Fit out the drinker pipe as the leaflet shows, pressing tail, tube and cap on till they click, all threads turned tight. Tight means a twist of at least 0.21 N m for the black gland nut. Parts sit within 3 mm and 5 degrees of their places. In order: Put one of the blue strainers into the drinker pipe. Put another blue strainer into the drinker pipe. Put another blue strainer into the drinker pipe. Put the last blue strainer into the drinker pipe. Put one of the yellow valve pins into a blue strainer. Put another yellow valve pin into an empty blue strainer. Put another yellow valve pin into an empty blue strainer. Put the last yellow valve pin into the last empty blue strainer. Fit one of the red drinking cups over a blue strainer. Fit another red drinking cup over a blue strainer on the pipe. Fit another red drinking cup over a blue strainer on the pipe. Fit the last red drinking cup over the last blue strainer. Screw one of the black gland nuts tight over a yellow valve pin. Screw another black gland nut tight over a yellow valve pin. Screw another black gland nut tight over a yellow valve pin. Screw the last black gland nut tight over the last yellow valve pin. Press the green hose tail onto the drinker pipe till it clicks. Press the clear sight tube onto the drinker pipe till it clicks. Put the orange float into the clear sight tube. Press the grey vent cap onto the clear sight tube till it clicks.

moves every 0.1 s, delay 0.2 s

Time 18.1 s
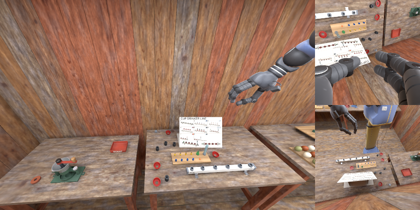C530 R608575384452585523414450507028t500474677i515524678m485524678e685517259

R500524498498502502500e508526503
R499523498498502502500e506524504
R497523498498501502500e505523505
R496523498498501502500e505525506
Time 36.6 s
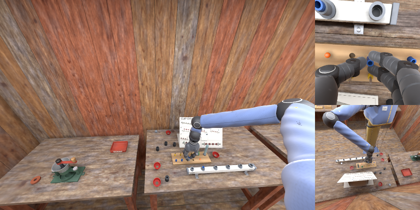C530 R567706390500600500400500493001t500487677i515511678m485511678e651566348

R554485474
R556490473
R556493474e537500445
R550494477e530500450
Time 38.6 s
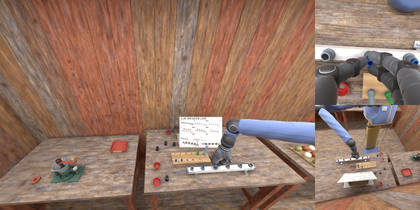C530 R611702372499600497400499493001t500487677i515511678m485511678e681566307

R499498498
hold
hold
Rt500501500i500501500
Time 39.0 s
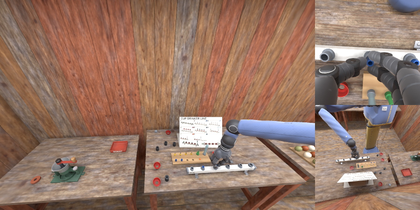C530 R611702372499600498400498493001t500487677i515511678m485511678e681566307

Rt500498500i500503500m500503500
Rt500494500i500506500m500506500
Rt500493500i500506500m500507500
Rt500495500i500505500m500506500
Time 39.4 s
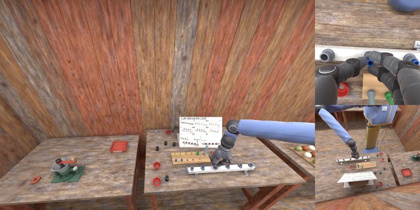C530 R611702372499600498400498493005t500485677i515514678m485513678e681566307

Ri500504500m500504500
hold
Ri500500501m500500501
Ri500499500m500499500
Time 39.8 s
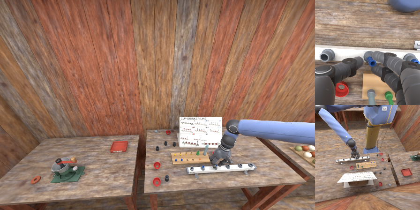C530 R611702372499600498400498493016t500481677i515519678m485519678e681566307

hold
hold
R499493499t500493500i500506500m500506500
R498487499
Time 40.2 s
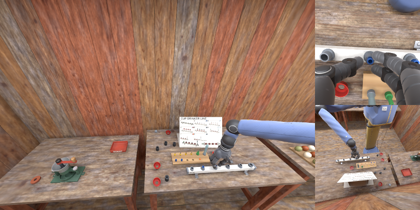C530 R611702372499600498400498493015t500481677i515518678m485518678e681566307

R494483501t500495500
R487483503
R473489507
R460496512501500499500e483494537
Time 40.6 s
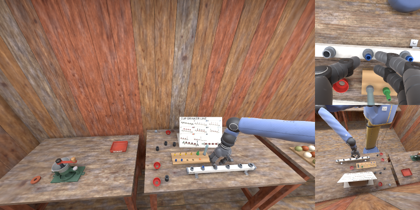C530 R608696373498600498400498493027t500474677i515524678m485524678e680565307

R450503516e474494549
R444507519
R443510518
R443510517501500500500
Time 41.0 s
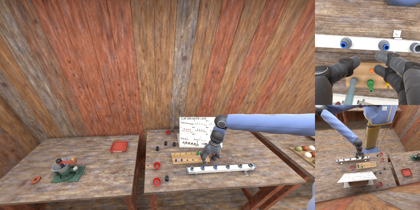C530 R591697379499600499400499493028t500474677i515524678m485524678e673564321

R443510517e459503549
R444510517501500500500
R449509516
R458510513501500500500
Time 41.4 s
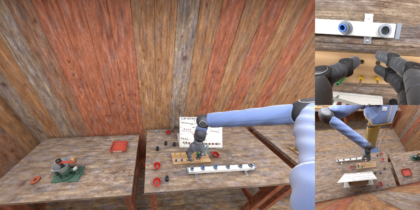C530 R564702387500600499400500493028t500474677i515524678m485524678e650565349

R472511508
R484510504
R493505500501500500500
hold
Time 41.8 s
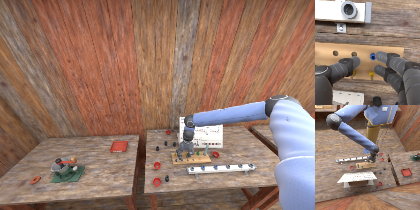C530 R551707391501600499400500493028t500474677i515524678m485524678e640568358

R500498499
hold
R499500499t500504500i500496500m500495500
R498506499t500505500i500495500e497503502
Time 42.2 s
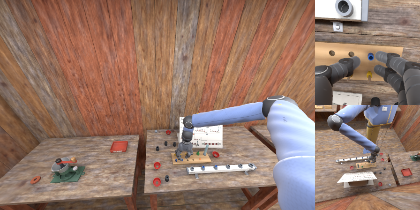C530 R551708391501600500400501493028t500474677i515524678m485524678e639569359

R497513498t500505500i500495500m500495500e496506503
R497516498t500505500i500495500m500494500e496507503
R499514498t500505500i500495500m500495500e498509501
R499508499t500505500i500495500m500494500e500506500
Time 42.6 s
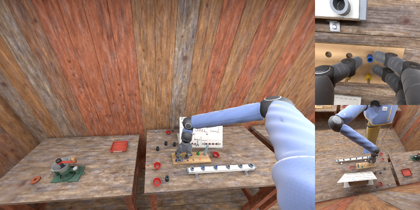C530 R550712391501600500400501493018t500479677i515520678m485520678e637570360

Rt500505500i500495500m500494500
R500498499t500505500i500495500m500495500
Rt500505500i500495500m500500499
Rt500505500i500495500m500501499
